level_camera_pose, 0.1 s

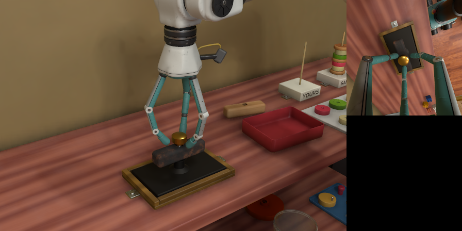R 11 430 751, 0 100 0, -25 0 -97, 40, tips 0 -27 199, 23 14 200, -23 13 199. Camera 526, 0 45 89, 100 0 0
R503607438500600500475500403040t500500500i500500500m500500500

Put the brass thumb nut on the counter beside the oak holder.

R503607438500600500425500433040m500501500
